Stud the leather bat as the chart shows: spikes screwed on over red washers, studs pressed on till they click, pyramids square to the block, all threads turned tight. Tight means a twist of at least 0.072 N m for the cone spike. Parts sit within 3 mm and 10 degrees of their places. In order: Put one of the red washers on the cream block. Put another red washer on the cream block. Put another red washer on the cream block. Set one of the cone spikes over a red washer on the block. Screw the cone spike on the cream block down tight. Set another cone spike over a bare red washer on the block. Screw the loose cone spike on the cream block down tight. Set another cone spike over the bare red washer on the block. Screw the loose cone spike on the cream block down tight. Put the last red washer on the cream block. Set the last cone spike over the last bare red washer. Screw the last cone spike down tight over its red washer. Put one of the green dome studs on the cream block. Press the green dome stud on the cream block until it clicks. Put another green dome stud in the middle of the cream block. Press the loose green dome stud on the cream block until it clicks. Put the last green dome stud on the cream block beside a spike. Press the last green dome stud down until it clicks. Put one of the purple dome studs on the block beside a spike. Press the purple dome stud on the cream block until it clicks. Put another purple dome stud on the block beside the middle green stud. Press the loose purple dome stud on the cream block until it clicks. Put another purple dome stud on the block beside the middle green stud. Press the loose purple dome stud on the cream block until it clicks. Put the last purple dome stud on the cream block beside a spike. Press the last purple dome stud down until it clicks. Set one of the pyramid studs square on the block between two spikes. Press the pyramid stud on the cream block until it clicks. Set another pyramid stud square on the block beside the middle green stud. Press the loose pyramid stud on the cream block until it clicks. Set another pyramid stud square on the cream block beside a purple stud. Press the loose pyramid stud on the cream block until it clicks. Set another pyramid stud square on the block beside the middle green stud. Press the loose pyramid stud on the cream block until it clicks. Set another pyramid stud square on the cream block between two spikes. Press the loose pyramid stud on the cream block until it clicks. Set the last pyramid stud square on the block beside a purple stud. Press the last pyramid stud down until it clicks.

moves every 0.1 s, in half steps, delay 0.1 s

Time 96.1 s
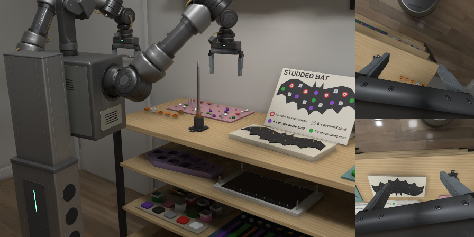C517 R546589685500600500414500551110e528516624 L442589740500600500414500551110e378499718

hold
R500496500 L500496500
R500484500e500484500 L500484500e500484500
R500468500e502468499 L500470500e500468500
R499454498e500456500 L499456498e500456500
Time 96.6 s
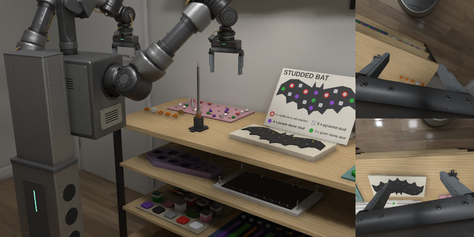C517 R546585685500600500414500551110e528513625 L442585740500600500414500551110e378496718

R499446498e496452501 L499446498e498454497
R500448500e496452501 L500446500e498454497
R498456501e498456501 L500454500e499456498
R498458501e500458500 L500458500e500458500
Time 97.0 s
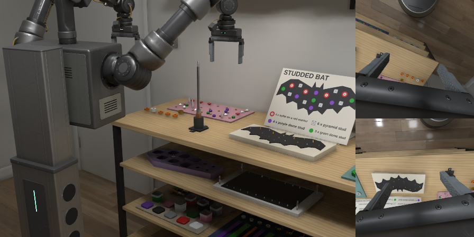C517 R545574685500600500414500551110e527503625 L442574740500600500414500551110e377486717

R500458500e500458500 L500460500e500458500
R500458500e500458500 L500460500e500458500
R500460500e500458500 L497458500e500458500
R500458500e500458500 L500458500e500458500
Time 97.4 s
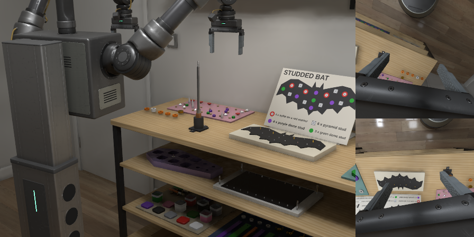C517 R546566685500600500414500551110e527494625 L442566740500600500414500551110e377477717

R499464498e504462499 L500464500e502460503
R500476500e506472498 L500478500e504468505
Le501484504
L500500500
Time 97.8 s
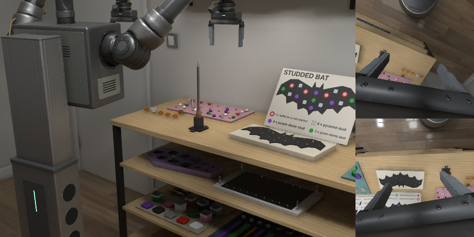C517 R546561685500600500414500551110e528488625 L442561740500600500414500551110e378471718

hold
hold
R497498500
B501500499
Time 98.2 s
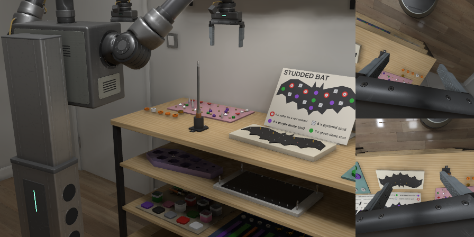C517 R545561685500600500414500551110e528488625 L442561740500600500414500551110e378471718

B503500493
B506500485
B510500475
R504502499 B515500466
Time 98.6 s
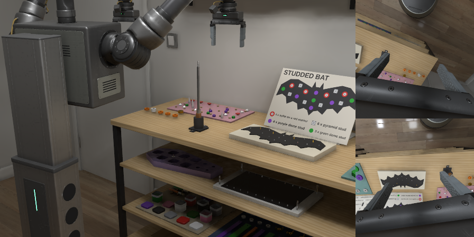C517 R548561681500600500416500554110e529488621 L447561740500600500416500554110e382471721

B519499457
R504502499 L506500500 B522499450
R501500499 B525499443
B528498437
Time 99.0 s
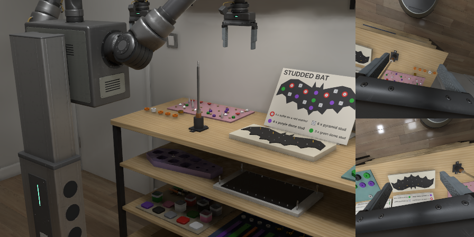C517 R559561666500600500425500566110e531488609 L467561739500600500425500566110e400471729

B530498431
R501500498 B532498427
B534498423
R501500498 B535497419
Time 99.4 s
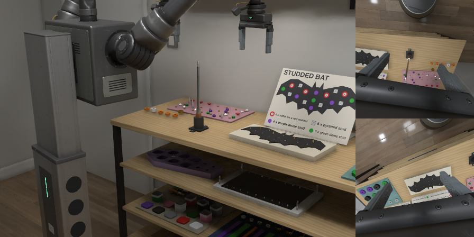C517 R571561637500600500443500582110e530488592 L500561731500600500443500582110e429471737

L501500498 B536497417
B537497417
B536497420
B536497419
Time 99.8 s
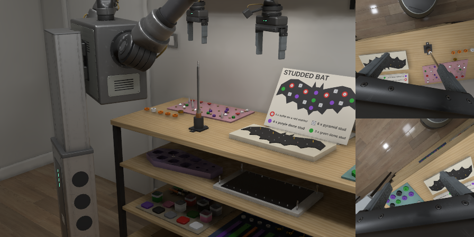C517 R575561605500600500466500594110e524488572 L530561714500600500466500594110e463471738

B534497423
B533497426
B531498429
B528498437
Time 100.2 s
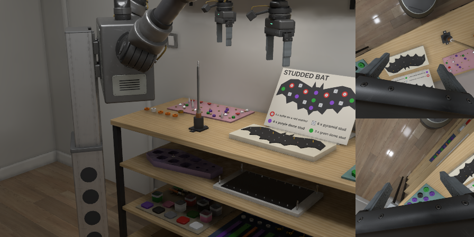C517 R573561581500600500485500599110e515488556 L550561696500600500485500599110e493471731

B526498442
B523498448
B520499456
B516499465
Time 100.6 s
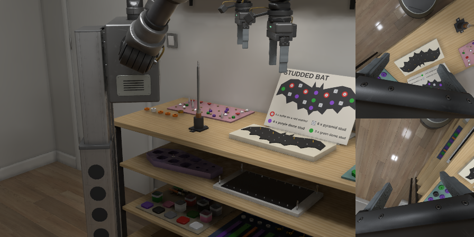C517 R568561560500600500502500600110e507488546 L565561677500600500502500600110e512471723

R498498502 L499498504 B512499472
R499498504 B508499480
B504499489
R499498504 L496500503
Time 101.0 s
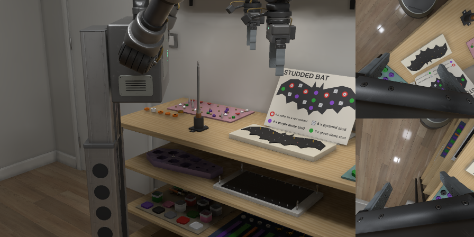C517 R566561554500600500506500600110e504488543 L568561672500600500506500600110e519471719

hold
hold
hold
hold
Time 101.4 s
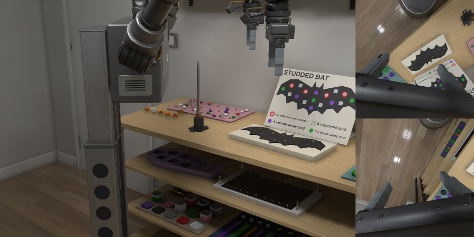C517 R566561555500600500506500600110e504488543 L568561672500600500506500600110e519471719

B500500500 E503500
E520501
E549503
E584506
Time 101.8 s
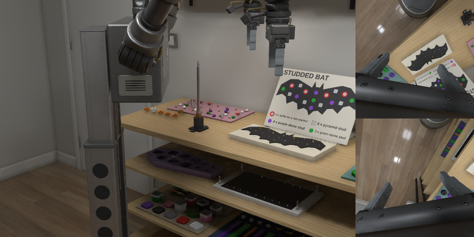C517 R566561555500600500506500600110e504488543 L568561672500600500506500600110e519471719

E614508
E631509
E634509
E619508
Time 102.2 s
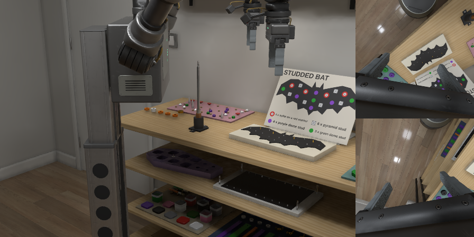C517 R566561555500600500506500600110e504488543 L568561672500600500506500600110e519471719

E590507
E554504
hold
hold
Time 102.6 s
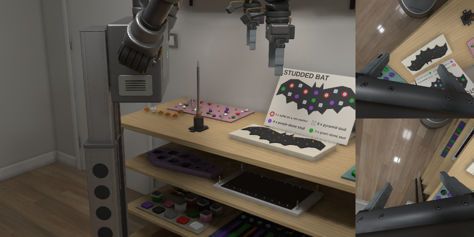C517 R566561555500600500506500600110e504488543 L568561672500600500506500600110e519471719

hold
hold
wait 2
L502506513500496500500e510504513
L508512528500490500496e522508529
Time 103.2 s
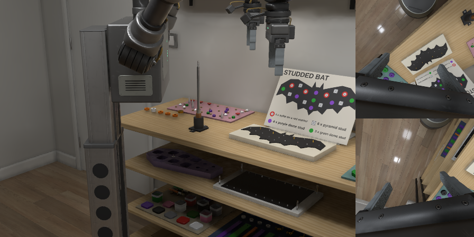C517 R566561555500600500506500600110e504488543 L568561672500600500506500600110e520471720

L515520550500482500500e535516548
L523528569500476500492e542522565
L528536584500470500500e547532577
L530540594500466500495e545536583
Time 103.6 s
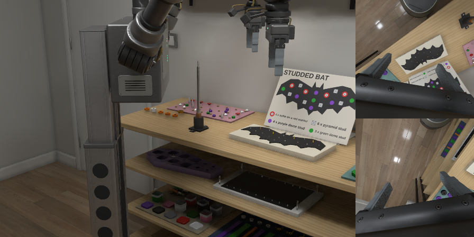C517 R566561555500600500506500600110e504488543 L571566684500600500492500600102e528476733

L531542597500464500500e542540586
L531542597501464498496e537544584
L529542598501464498500e532550585
L525544600502464501496e528554587
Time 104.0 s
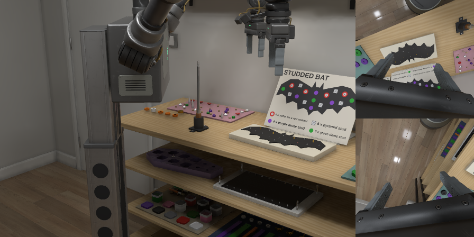C517 R566561555500600500506500600110e504488543 L578575704500600500466500594093e537485752

L521544599502464501500e524560589
L517544598501464498496e516560587
L512542600501464498500e502552578
L510542600500462500495e493546573
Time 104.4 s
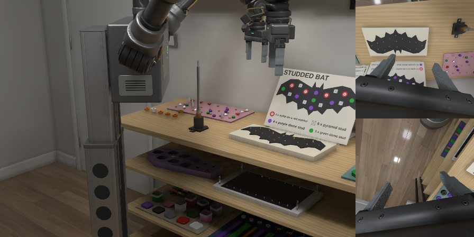C517 R566561555500600500506500600110e504488543 L583586728500600500439500580085e540498771

L504542598500462500500e491552576
L498544601501462498496e486554575
L494546603501462498500
L490546602502464501496
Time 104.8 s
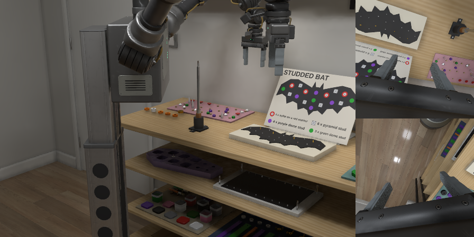C517 R566561555500600500506500600110e504488543 L583595750500600500420500559076e536508787

L487544599500464500500
L482542598501462498496
L477542596501462498500
L472544597502464501495e455538553
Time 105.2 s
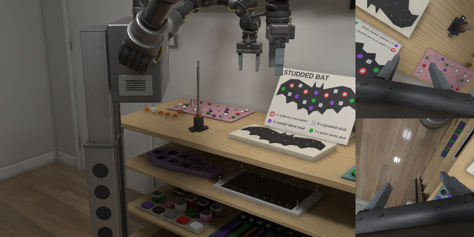C517 R566561555500600500506500600110e504488543 L579605770500600500406500535068e528518800

L467544598502464501500e452538551
L465542596500464500496e447542550
L462542594500464500500e446556551
L461542593501464498496e447562547
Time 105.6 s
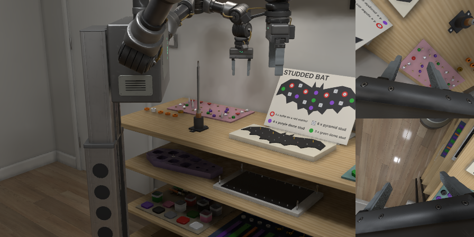C517 R566561555500600500506500600110e504488543 L573613789500600499401500513059e517528811

L458542593503464500500
L458542593502464501496
L461540593500466500500e449556530
L461542593501466498496e452558525
